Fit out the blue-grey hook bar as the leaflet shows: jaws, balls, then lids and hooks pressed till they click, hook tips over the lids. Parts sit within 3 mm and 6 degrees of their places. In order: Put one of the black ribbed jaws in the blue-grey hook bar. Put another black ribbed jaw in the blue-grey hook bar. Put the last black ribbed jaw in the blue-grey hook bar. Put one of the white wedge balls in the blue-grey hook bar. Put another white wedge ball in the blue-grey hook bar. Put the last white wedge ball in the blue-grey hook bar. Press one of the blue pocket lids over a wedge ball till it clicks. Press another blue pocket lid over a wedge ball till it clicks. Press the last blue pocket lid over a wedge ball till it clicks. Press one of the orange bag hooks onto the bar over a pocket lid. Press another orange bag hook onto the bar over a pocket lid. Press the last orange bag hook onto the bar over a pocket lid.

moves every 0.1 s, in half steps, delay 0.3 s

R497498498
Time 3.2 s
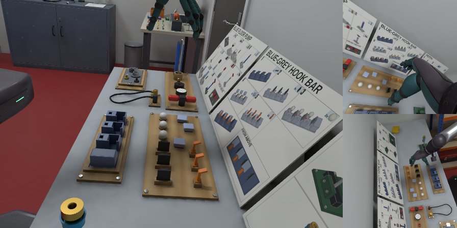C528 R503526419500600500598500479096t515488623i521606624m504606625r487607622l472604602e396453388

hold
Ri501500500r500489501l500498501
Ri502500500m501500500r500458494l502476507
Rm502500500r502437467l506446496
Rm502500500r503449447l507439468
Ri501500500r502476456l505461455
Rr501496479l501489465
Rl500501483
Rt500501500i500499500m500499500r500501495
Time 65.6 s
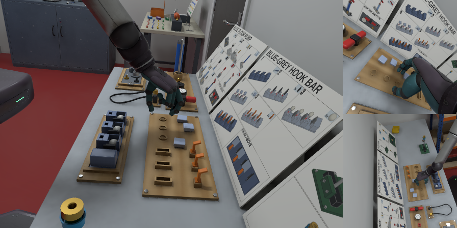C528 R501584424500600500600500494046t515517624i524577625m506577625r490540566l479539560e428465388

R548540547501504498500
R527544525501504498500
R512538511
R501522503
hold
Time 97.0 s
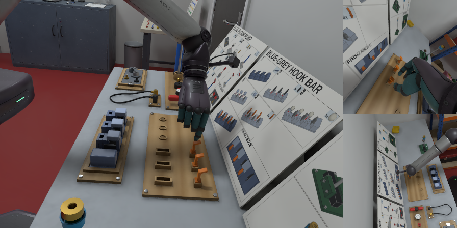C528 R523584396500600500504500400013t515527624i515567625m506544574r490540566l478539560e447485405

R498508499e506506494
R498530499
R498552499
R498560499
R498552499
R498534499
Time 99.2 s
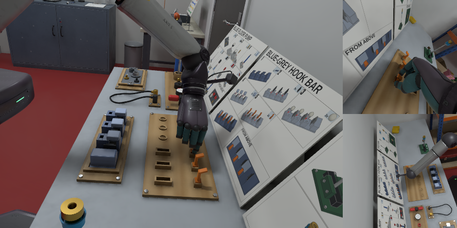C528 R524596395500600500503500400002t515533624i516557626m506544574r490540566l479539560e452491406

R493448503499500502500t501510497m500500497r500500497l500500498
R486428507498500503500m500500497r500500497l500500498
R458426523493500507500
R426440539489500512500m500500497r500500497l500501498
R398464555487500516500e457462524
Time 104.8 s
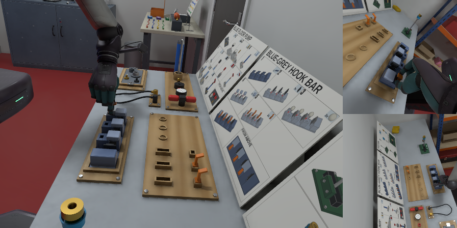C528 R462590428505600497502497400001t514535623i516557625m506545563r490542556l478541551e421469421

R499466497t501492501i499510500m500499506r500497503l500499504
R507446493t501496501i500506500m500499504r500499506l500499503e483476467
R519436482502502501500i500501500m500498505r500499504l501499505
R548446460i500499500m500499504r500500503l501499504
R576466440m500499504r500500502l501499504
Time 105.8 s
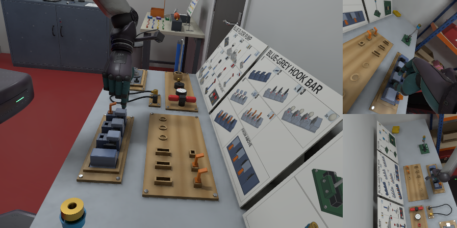C528 R476579418503600498501498400013t515527625i515567625m506543572r490540564l479539559e420465412

R606498417
R606500417502500501500
R606500417e562538472
R604500420e564542468
R598506421500500500500
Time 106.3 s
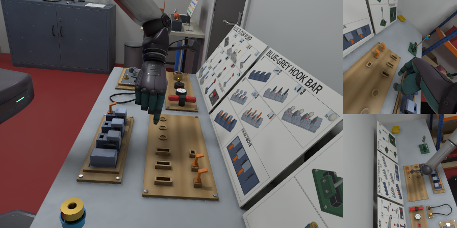C528 R497579402501600499501499400013t515527625i515567625m507543574r490540566l478539559e430470407

R583518433
R563532448502500501500
R539538471
R518536483
R504522493
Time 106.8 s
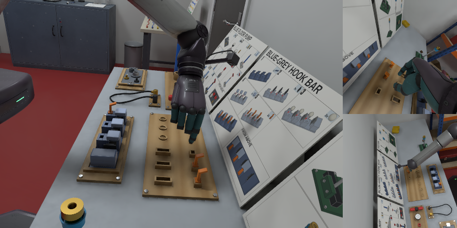C528 R520581384500600499501499400013t515527625i515567625m507543574r490540566l478539559e443479401

hold
hold
R498500499
hold
R498502499
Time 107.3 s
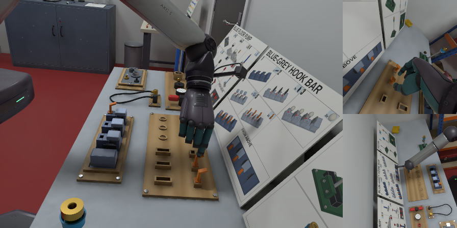C528 R524586382500600500501500400013t515527625i515567625m507543574r490540566l478539559e449484400

R498520499
R498538499
R498550499
R498546499
R496532499
R496518499
hold
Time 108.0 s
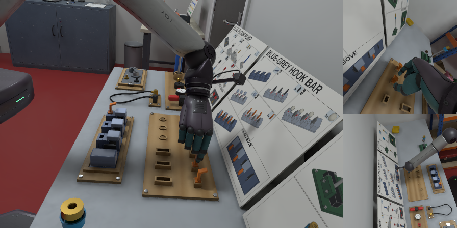C528 R524592382500600500501500400013t515527625i515567625m507543574r490540566l478539559e451487401

R498502499
hold
hold
Rt500506500i500495500
hold
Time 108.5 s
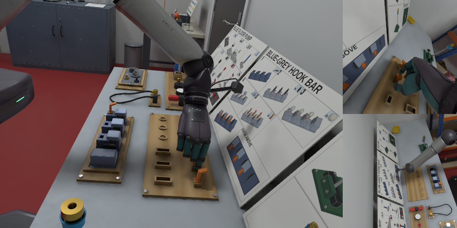C528 R524596382500600500501500400013t515527625i515567625m507543574r490540566l478539559e452489402

Ri500495500
Rt500505500i500495500
Rt500505500i501495500
Rt500505500i501495500
Rt500501499i500498499
Rt501505498i501494498m500500499r500500499
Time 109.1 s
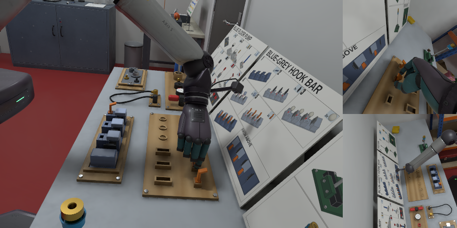C528 R524596382500600500501500400004t515533625i515561626m507544574r490540566l478539559e452489401

Rt501510496i501490496m500500497r500500497l501500497
Rt501512496i502489496
R498490499m500500497r500500497
R498478499m500500497r500500497l501500498
R494456501m500500497l500500498
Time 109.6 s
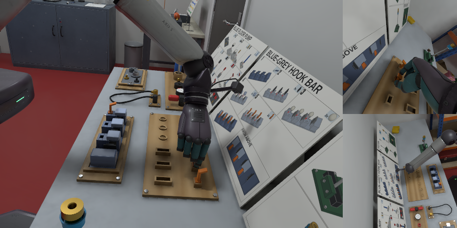C528 R524596382500600500501500400001t515536624i516558625m507544573r490540565l479539559e452489401

R491436503498500503500m500500497r500500497l500500498
R468426515493500507500m500500497r500500497l500500498
R438434531491500511500e458456513
R407454549488500514500m500500497r500501498l500501498e452454521
R387476557487498516500
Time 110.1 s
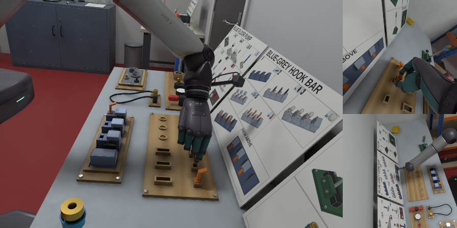C528 R524590382500600500501500400000t515536624i516558625m507544568r490540560l479540555e450486401

R380492561486498517500
R378498563487498516500m500501498r499501499l500501499
R378500563489500517500
R377500562489500517500
R377500562488500518500t502511497r500502499l500501499
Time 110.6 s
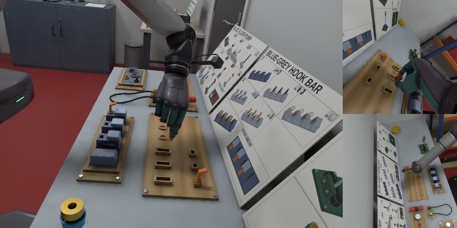C528 R508581390491599492502492400000t515536624i516558625m507544565r490540558l479540552e440477406

R380500561486500517500e471490529
R387502557487500516500
R402508550488500514500
R424512538492500512500
R450520524
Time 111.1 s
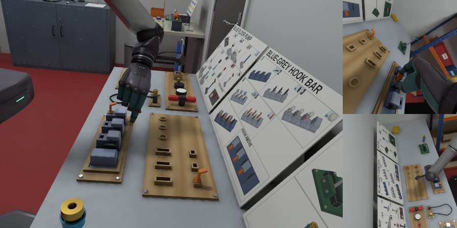C528 R479581405479596482504483402001t515536624i516558625m507545563r490543556l478542551e431472414

R473520511
hold
hold
hold
hold
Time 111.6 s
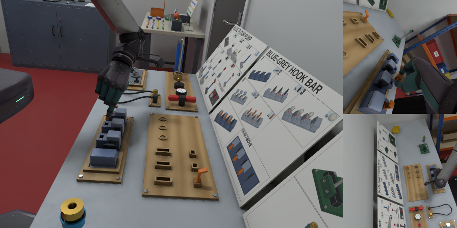C528 R464584413472593477506477403001t516536624i516558625m507545563r490543556l478542551e429473418

R498506499499500502500
R500512500496500502500
R500516500
R500514500
R502510504
R504506508
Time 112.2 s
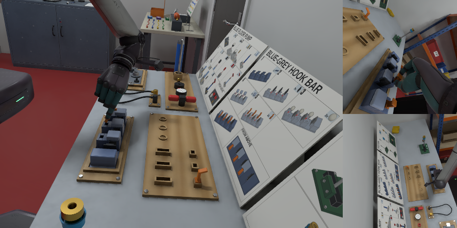C528 R464586413471593476506477403001t516536624i516558625m507545563r490543556l478542551e430474419

R501502506506500492500
R496500499513500484500
R490500493520500477500
R488500492521500476500
R488500492521500476500
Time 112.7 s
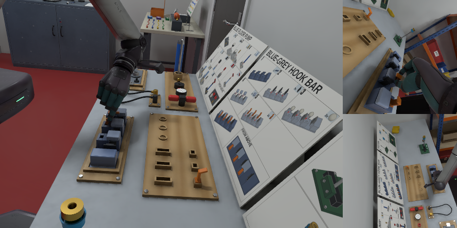C528 R465588414472593476506476403000t515537624i516559625m507545563r490543556l478542551e432476421

R490500493518500476500
R490502493517500478500
R490502493516500479500
R492500494512500486500
hold
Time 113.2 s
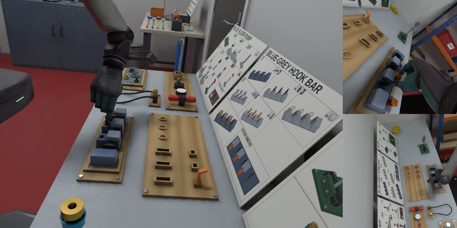C528 R464589413490599490503490401000t515537624i516559625m507545563r490543556l478542551e425469416

hold
hold
R497502498502500497500
R493506496505500496500
R493510496
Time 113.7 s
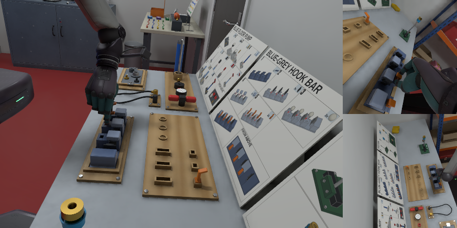C528 R463589412497600496502496400000t516537624i516559625m507545563r490543556l478542551e420466413

R496512495
R499514497
R499516497
R498520499
R498522499
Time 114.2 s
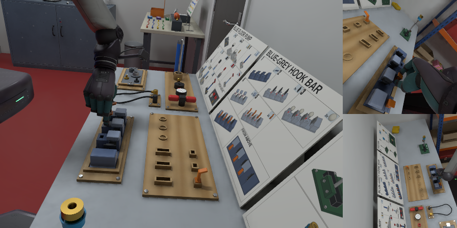C528 R463590412499600498502498400000t515537624i516559625m507545563r490543556l478542551e420465413

hold
hold
hold
R499510497t501505499i501494499
R499502497t501500500i500499500
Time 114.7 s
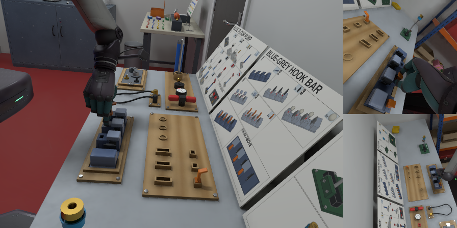C528 R463590412500600498502498400000t515537624i516559625m507545563r490543556l478542551e420466413

R499500497t500498500i500502500
R498496499t500496500i500504500
R498484499t500491500i499508500m500500502r500499502l500499501
R499466497t500490500i499508500m500500504r500497503l501498505
R506446492t500494500i499503500m500499507r500498506l500498503
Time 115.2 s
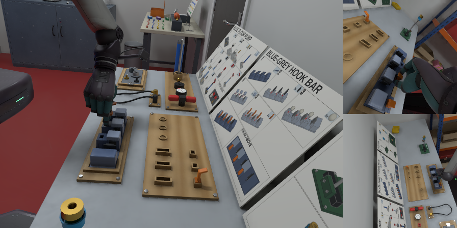C528 R463590412499600498502498400002t515536624i516561625m507545563r490543556l478542551e420465413

R518436483m500499504r500499504l501498506
R547446462m500498505r500500503
R577466443m499499504r500500502l501499504
R598486426501500498500r500500502e539512478
R607496422501500498500r500500502e550520478
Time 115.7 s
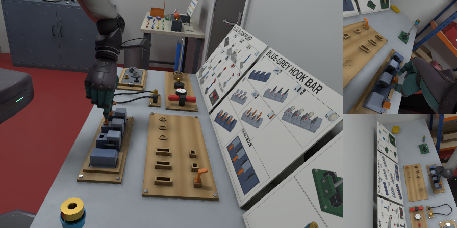C528 R464583411499600498502498400014t515527624i515568625m507544569r490540561l478540555e416462410

R607498420m500501502r500500502l500500501
R608498421r500500502
R605498421
R605498421501502498500
R605498421
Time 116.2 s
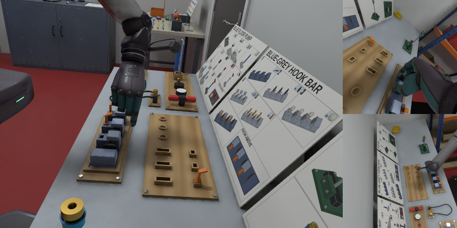C528 R483579397499600499502499400013t515527624i515567625m506543573r490540564l479539559e422464404

R607500422
R605502421
R600506425
R584518436
R564532451e553548475
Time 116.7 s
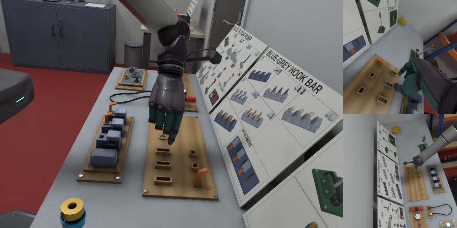C528 R506579381499600499501499400014t515527624i515567625m506543574r490540566l479539560e435472400

R537540470502500497500
R517536485
R503522495
hold
R498502499498500499500
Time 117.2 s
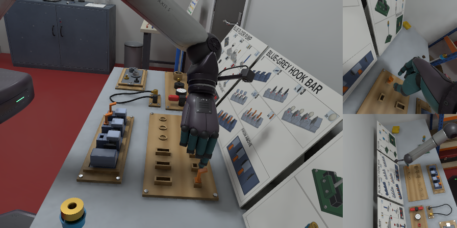C528 R524584368499600500501500400014t515527624i515567625m506543574r490540566l479539560e447482395

hold
hold
R498518499
R497538498
R497552498
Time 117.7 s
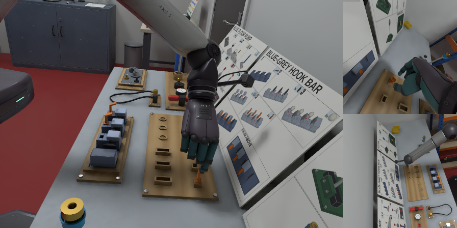C528 R525586367500600499501499400014t515527624i515567625m506543574r490540566l479539560e449483395

R498548499
R497532501
R497518501
hold
hold
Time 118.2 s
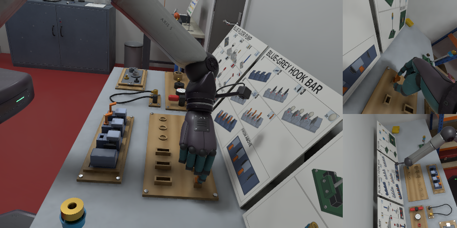C528 R525594367500600499501499400014t515527624i515567625m506543574r490540566l479539560e452487396

hold
Rt500504500i500495500
hold
Ri500494500
Rt500503500i501494500
Rt500503500i501494500
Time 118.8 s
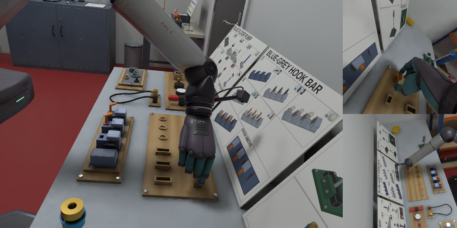C528 R524596368500600499501499400011t515528624i515565626m506543574r490540566l479539560e452488396

Rt500503500i501494500
Rt500503500i501494500
R498500499t500504500i500499499
Rt500502499i500495498
Rt500506498i501491497m500500498r500500499l500501498
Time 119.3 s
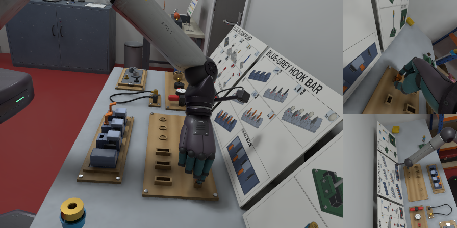C528 R524596367500600499501499400003t515533624i516558626m506544574r490540566l479539560e452488396

Rt501510497i502486496m500500497r500500497l501500497
Rt501510497i502487495m500500497l501501497
R498496499t501511497i502487495m500500497r500500497l501501497
R498486499m500500497r500500497
R497470501m500500497l500500498
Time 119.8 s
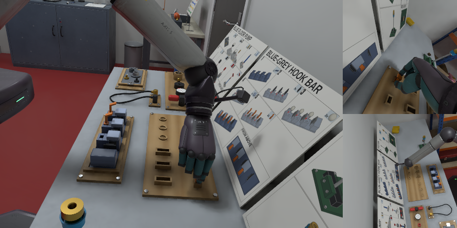C528 R524596367500600499501499400001t515534624i516556626m506544572r490540564l479539557e453488396

R493446503499500502500m500500497r500500497l500500498
R483428508497500505500
R455430520493500510500i502488496m500500497r500501497l500501498
R423442535489500512500
R395464550487498516500m500500497l500501498e448452528
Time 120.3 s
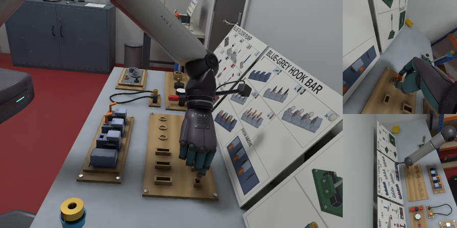C528 R524591368500600499501499400001t515534624i516556626m506544568r490540560l479540554e451486396

R381482555487498516500m500500497r500501498
R377496558489500517500
R377500558487500516500
R377500558486500517500m500501499r499502499
R377500558486500517500
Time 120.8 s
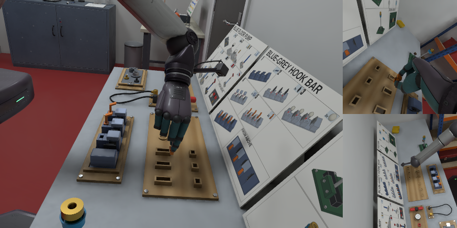C528 R506581376490599491502492400001t515534624i516556626m506544564r490541557l478541551e441476401

R377500558488500518500
R381502555489500517500
R395504550490500515500
R412510542491500513500
R441516528e500506514
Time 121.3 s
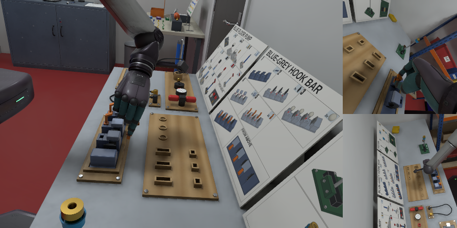C528 R482581388480596483504483401002t515534624i516556626m506545562r490543556l478541551e431470408

R464522514496500507500
R483516503
R492510502
hold
hold
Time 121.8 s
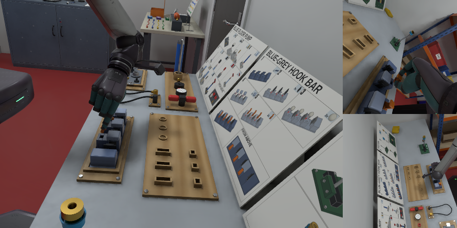C528 R465584396472593477506477403002t515534624i516556626m506545562r490543556l478541551e428470412

hold
R501504496498502499500
R502510494497504498500
R501514496
R499514497
R502508504
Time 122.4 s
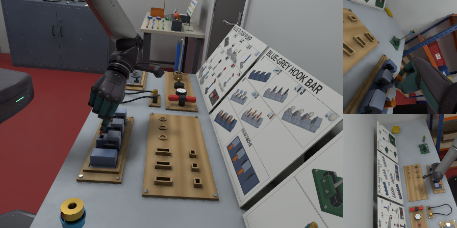C528 R465585396472593476505477403002t515534624i516556626m506545562r490543556l478541551e429471413

R504504508
R501502506507500493500
R496502499513500484500
R490500493520500477500
R487500494519500475500
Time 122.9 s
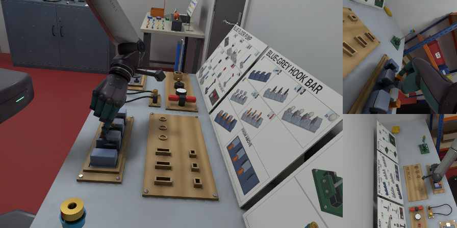C528 R465588396472593476504476403002t515534624i516556626m506545562r490543556l478541551e431473415

R488500492518500476500t503511497
R490502493517500478500
R490502493519500479500
R490502493519500479500
R492502494513500484500
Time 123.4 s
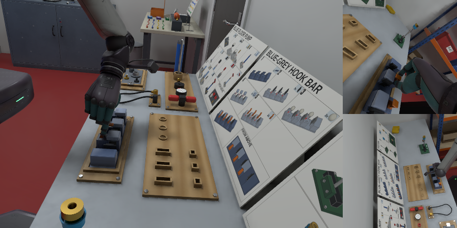C528 R464588396487598487501487401002t515534624i516556626m506545562r490543556l478541551e425467411

hold
hold
hold
R495502497501500498500
R493506496505500496500
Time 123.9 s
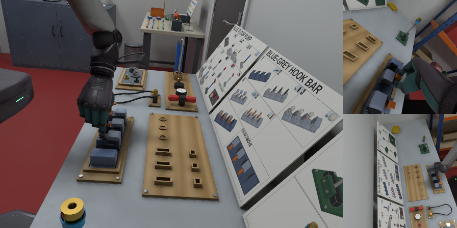C528 R464589395498600497500497400001t515534624i516556626m506545562r490543556l478541551e419463407

R494510494
R498512496
R498514496
R498518499
R498520499
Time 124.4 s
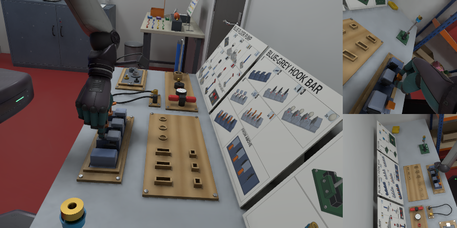C528 R463590395500600499500499400001t515534624i516556626m506545562r490543556l478541551e419463407

R498522499t501510497
hold
hold
hold
R498512499
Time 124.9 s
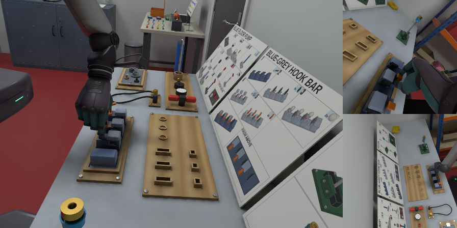C528 R463590395501600498500498400002t515534624i516555626m506545562r490543556l478541551e419463408

R497504501
R499498502499498502500
R499492502497498501500
R499490502
R499490502496500499500
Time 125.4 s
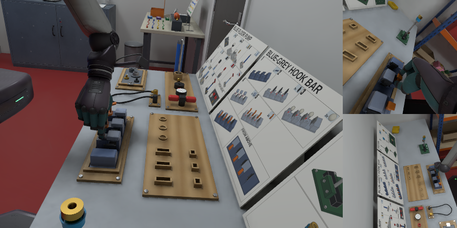C528 R463590395500600498500498400002t515534624i516555626m506545562r490543556l478541551e419463407

hold
hold
hold
hold
hold
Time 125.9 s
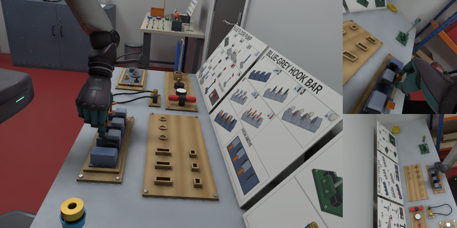C528 R463589395500600496501496400002t515534624i516556626m506545562r490543556l478541551e418463408

R497500498502500501500
R497504498504500501500
R498506496
R498506496
R498504499503500499500
Ri502487495
hold
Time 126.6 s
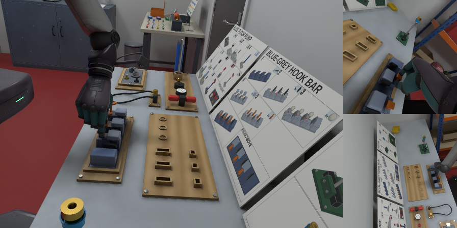C528 R463590395500600497501497400002t515534624i516556626m506545562r490543556l478541551e418463407

hold
R498500499t500505499i501493498
Rt500501500i500500501
Rt500498500i500502500
R498500499t500496500i499504499
Rt500489500i499513498m500500502r500499502l500499502
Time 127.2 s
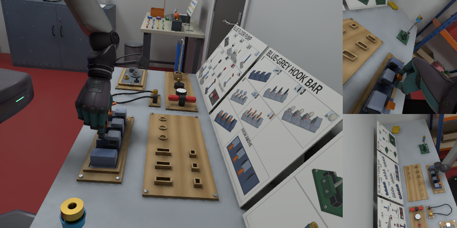C528 R463590395500600498500498400002t515534624i516556626m506545562r490543556l478541551e419463407

Rt500483500i499522498m500497504r501496503l500499504
Rt501489500i500516499m500500505r500499505l500499503
Ri500507500m500498508r500499503l501499505
Rm500500506r500501505
Ri500498501m500500506r500499505l501499504
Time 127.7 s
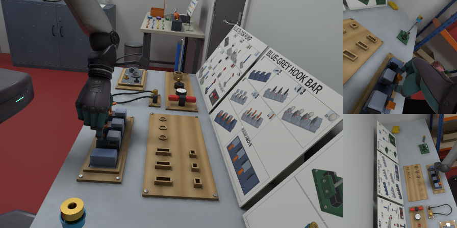C528 R463590395500600499501499400023t515520624i515573625m506543565r490541558l478540554e419463407

Rl500500502
Rr500500502
R498490499r500500501l500500501
R498474499r500500501
R499448497
R501424498
